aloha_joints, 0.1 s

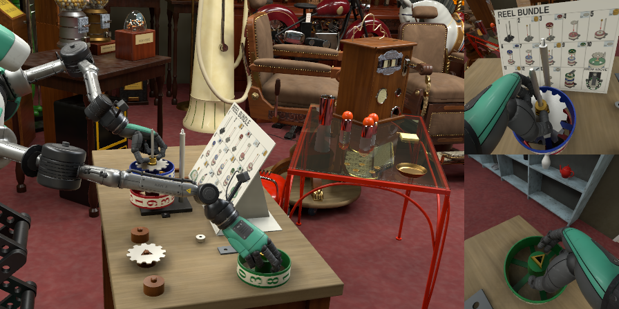R joints 99 47 -106 41 76 -39 80, 736 -528 40, 41 22 -88, 46 -89 0, 56, tips 15 11 124, 24 82 125, 6 82 125, -11 40 66, -21 39 59. L joints 121 10 -105 102 58 -74 137, 529 -123 147, 26 -42 -87, -90 -43 -5, 12, tips 18 -27 106, 17 -65 109, 6 -45 63, -10 -43 56, -22 -41 51. Torso joints 206. Base. Camera 308 -1595 736, 28 89 -35, 96 -28 5
[2.109, 0.172, -1.837, 1.781, 1.012, -1.286, 2.383, 0.13, 0.018, -0.027, 0.106, 0.017, -0.065, 0.109, 0.006, -0.045, 0.063, -0.010, -0.043, 0.056, -0.022, -0.041, 0.051, 1.720, 0.819, -1.855, 0.714, 1.323, -0.678, 1.398, 0.58, 0.015, 0.011, 0.124, 0.024, 0.082, 0.125, 0.006, 0.082, 0.125, -0.011, 0.040, 0.066, -0.021, 0.039, 0.059, 0.206, 0.000, 0.000, 0.000]

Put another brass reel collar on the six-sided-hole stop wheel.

[2.129, 0.219, -1.825, 1.835, 1.028, -1.308, 2.382, 0.28, 0.016, -0.014, 0.107, 0.016, -0.075, 0.108, 0.006, -0.044, 0.068, -0.010, -0.042, 0.059, -0.021, -0.039, 0.054, 1.715, 0.816, -1.854, 0.712, 1.320, -0.674, 1.403, 0.36, 0.015, 0.023, 0.124, 0.024, 0.070, 0.125, 0.006, 0.071, 0.125, -0.009, 0.040, 0.066, -0.021, 0.039, 0.059, 0.206, 0.000, 0.000, 0.000]
